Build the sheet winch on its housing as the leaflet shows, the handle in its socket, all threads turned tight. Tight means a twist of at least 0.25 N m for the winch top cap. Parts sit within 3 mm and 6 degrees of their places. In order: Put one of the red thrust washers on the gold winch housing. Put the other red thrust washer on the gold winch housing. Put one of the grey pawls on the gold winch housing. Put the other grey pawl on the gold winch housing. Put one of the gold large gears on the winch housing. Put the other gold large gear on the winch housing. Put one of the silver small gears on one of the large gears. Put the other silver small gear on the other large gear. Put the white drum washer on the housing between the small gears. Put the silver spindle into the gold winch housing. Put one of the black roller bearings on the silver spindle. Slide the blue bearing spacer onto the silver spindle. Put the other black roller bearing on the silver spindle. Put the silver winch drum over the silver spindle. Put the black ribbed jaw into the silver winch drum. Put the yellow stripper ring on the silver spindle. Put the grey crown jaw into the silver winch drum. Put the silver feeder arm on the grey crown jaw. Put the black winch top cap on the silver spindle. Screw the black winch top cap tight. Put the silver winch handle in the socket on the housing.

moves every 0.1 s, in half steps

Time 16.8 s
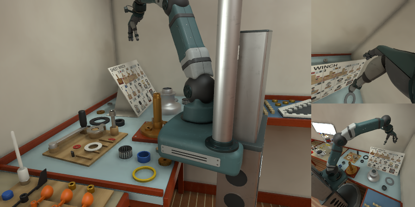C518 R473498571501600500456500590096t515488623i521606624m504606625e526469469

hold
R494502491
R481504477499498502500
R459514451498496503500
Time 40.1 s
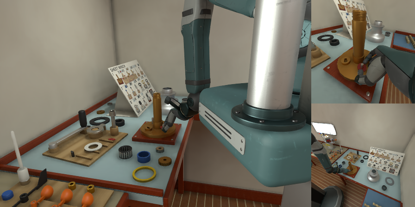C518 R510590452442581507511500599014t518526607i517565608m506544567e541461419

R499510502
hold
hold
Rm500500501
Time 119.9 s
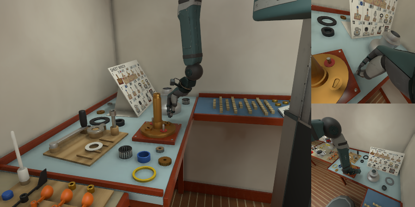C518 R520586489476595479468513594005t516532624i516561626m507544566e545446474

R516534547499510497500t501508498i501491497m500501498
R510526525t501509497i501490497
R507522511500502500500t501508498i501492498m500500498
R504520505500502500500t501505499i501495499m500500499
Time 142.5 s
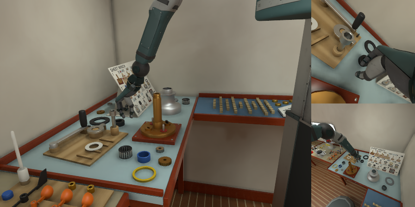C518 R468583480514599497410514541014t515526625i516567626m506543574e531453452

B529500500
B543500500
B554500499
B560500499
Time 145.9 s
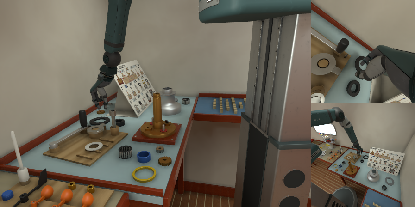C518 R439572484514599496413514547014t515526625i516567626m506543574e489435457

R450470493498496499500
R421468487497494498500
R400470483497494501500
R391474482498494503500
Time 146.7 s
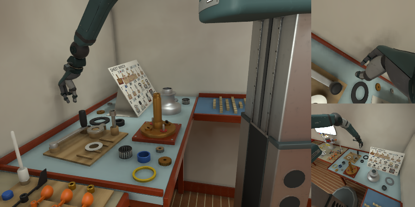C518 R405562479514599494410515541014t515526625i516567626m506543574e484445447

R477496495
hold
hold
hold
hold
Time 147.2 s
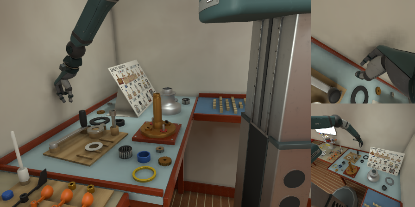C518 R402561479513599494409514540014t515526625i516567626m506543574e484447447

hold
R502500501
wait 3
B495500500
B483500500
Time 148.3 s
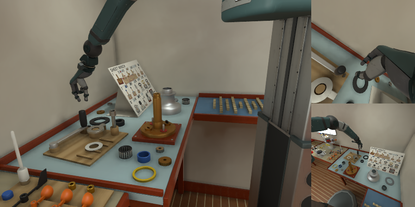C518 R422561480512599494409513540014t515526625i516567626m506543574e500447447

B478500500
hold
hold
hold
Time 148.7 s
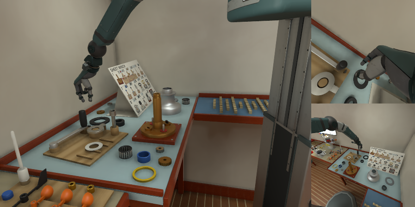C518 R424562479513599494410514540014t515526625i516567626m506543574e506447447

hold
hold
hold
hold
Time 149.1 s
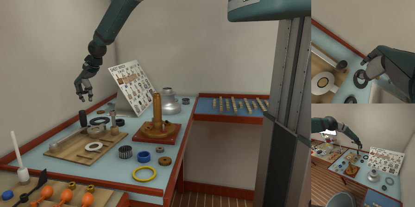C518 R424561479513599494410514540014t515526625i516567626m506543574e506447447

R500502500
R502510501e500510500
R500524500e500526500
R500542500e500540500
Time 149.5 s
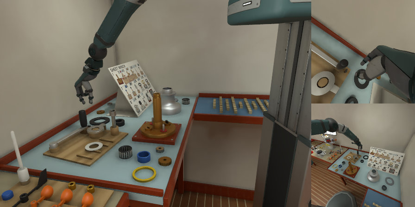C518 R424565480513599494410514540014t515526625i516567626m506543574e506450447

R498552499e500552500
R500556500e500558500
R500552500e500554500
R500548500e500548500
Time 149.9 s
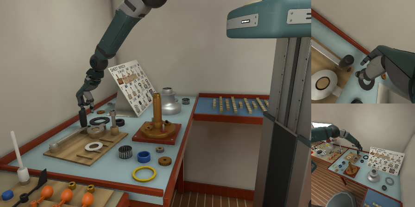C518 R424577479513599494410514540014t515526625i516567626m506543574e506462447

R500544500e500544500
R500540500e500540500
R500528500e497528501
R500514500
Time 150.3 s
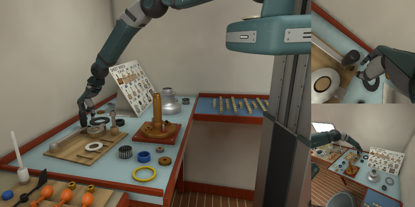C518 R424584480513599494410514540014t515526625i516567626m506543574e506470447

hold
hold
hold
hold
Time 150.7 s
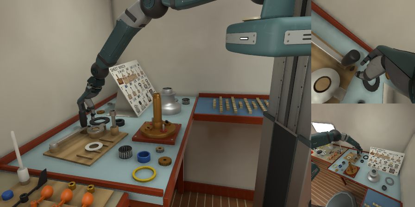C518 R424584480513599494410514540014t515526625i516567626m506543574e506470447

R498510492500498500500
R498520485
R498530485500498500500
R498532492
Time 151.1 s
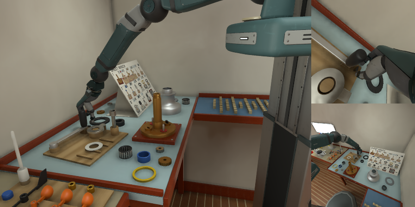C518 R424588477513599495409514539014t515526625i516567626m506543574e506473446

R500534496
R501528498
R501518498
R500506500
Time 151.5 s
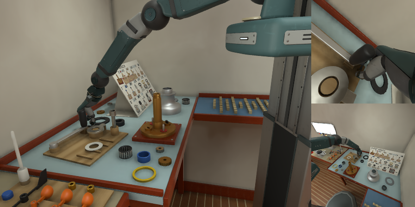C518 R424593477513599494409514539014t515526625i516567626m506543574e506480445

hold
Rt500506500i500493500
hold
Rt500506500i500493500
Rt500501499i500496499
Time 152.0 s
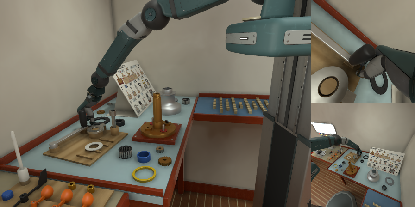C518 R424593477513599495409514539008t515531625i515562626m506543574e506480445

Rt500504499i501494498m500500499
Rt500506498i501493498m500500497
Rt500507498
Rm500500497
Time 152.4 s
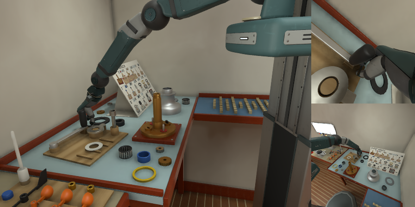C518 R424593477513599495409514539007t515531624i516561626m506544572e506480445

Rm500500497
Rt501505499m500500497
hold
Rm500500497
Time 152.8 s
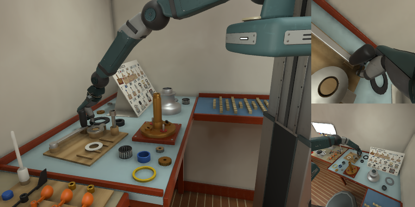C518 R424593477513599495409514539007t515531624i515561626m507544568e506480445

hold
R500498500
R500486500
R502470501
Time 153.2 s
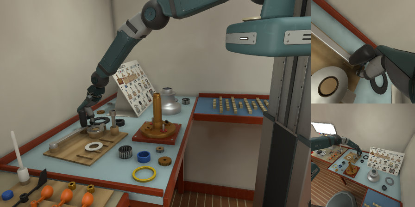C518 R424592477513599495409514539007t515531624i515561626m507544566e506479446

R508456503
R516454505500502500500
R533462511498504499500
R553476521498506499500
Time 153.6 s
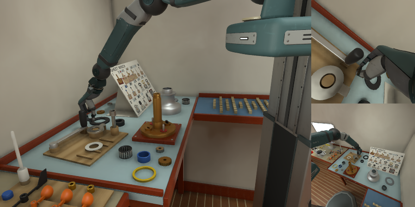C518 R427584478512599494410514540007t515531624i515561626m507544566e506466447

R583488533500512500500
R612496543500516500500
R627506550498518499500
R629514554499520497500
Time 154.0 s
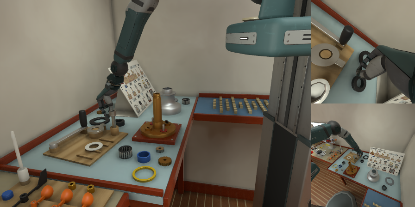C518 R448582486511599493414513550007t515531624i515561626m507544566e510453454

R629522558499522497500
R624526558500522500500
R614530552500520500500
R595532544500518500500
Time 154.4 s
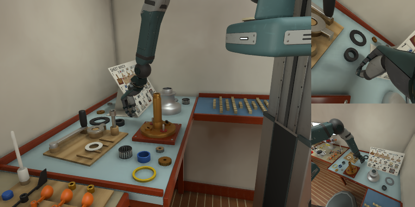C518 R473588496510599491423513562007t515531624i515561626m507544566e518450465

R561530531499512497500
R532530517499506497500
R514526508
R507522504
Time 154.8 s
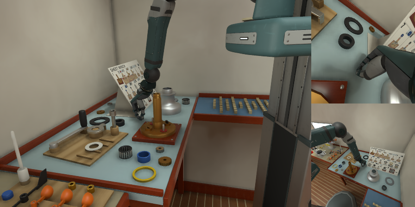C518 R482594500511599490427514567007t515531624i515561626m507544566e521454470

R503514502
hold
hold
hold
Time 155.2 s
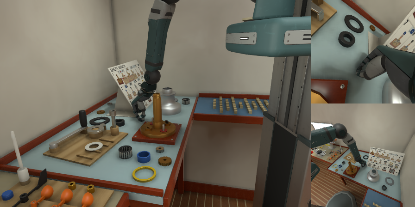C518 R482595501511599490427514567007t516530624i516560626m507544566e521456470

Rt500503499i501497499
Rt500501500i500500501
Rt500498500i500502500
Rt500496500i499504500
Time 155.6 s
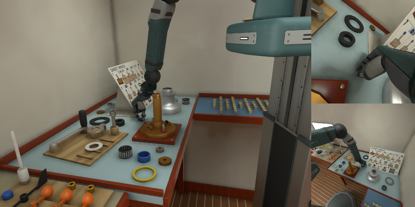C518 R482595501511599490427514567009t515529625i516561626m507544566e521456470

Rt500495500i499505499
hold
Rt501500500i499505500
Rt500501500
R500492500499502502500
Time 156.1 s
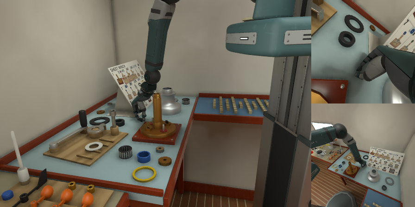C518 R482595501511599490427514567014t516526625i515565625m507544566e521456470

R500476500499504502500i500503501
R500462500493510500500t500501500i500502500m500500502
R499454497484522499500i501500500m500500505
R498460496477534500500i500499500
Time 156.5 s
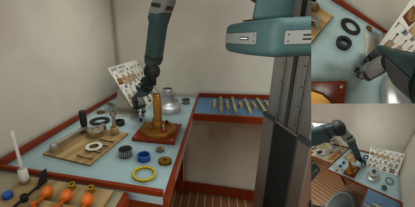C518 R482589500509598484433518572015t516526625i515568626m507544568e522449469

R499474494472544499500m500500505
R500484493471550498500
R499488494470552496500
R499488494471552494500m500500502
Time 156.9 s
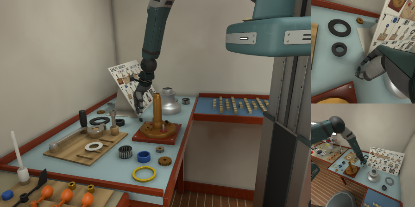C518 R481584498501593463460535585014t516527625i515568626m507543573e523446469

R497490493474552493500
R497490493475552491500
R498490492476552490500
R498490492479554489500
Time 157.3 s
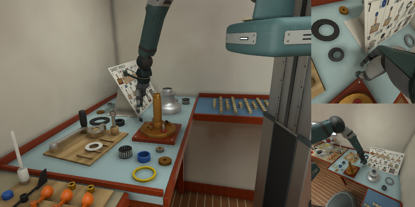C518 R480582496489585448496552586014t516527625i515567626m507543574e523446469

R498490492481556488500
R498490492486552489500
R498492492489542491500
R499496494494528494500
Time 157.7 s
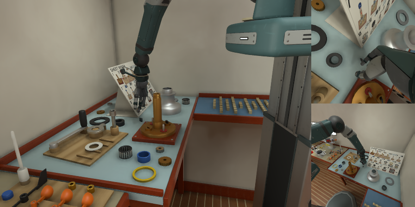C518 R479580494475580446530560574014t516527625i515567626m507543574e522445468

R499500497497514498500
hold
R500500500500500500500
hold
Rt499499500i500501500
Rt499491502i500511502m499501512
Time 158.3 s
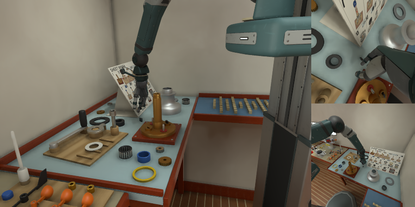C518 R479579494473580446535560572014t515527625i515568626m507543574e522446468

Rt499477502i501522502m498510532
Rt500469499i504531498m497537546
Rt501471496i504526496m497558536
Ri505516496m500552517
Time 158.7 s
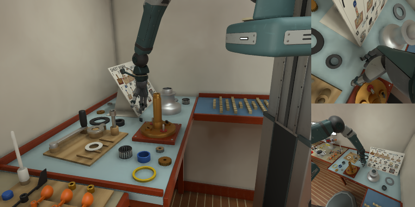C518 R479579494473580446535560572076t515497625i518599626m503577623e522446468

Rt500491498m501526502
Rm501510499
hold
hold
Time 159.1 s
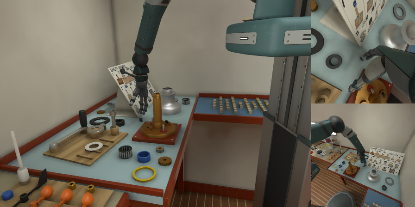C518 R479579494473580446535560572096t515488623i521605624m504605625e522446468

hold
R504508498500488500500
R507518497500476500500
R508526498500476500500
